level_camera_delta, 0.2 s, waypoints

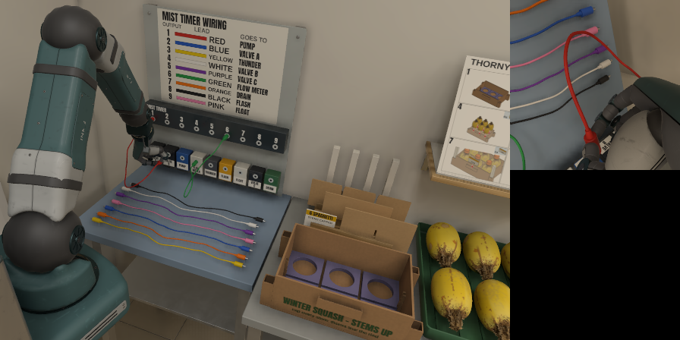R -242 624 1028, 62 67 40, -78 55 29, 2, tips 17 34 107, 19 57 108, 7 45 62. Camera 779, 4 52 85, 100 -9 0

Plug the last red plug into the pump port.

R504526539497496498498t502518489i502483488m500499501
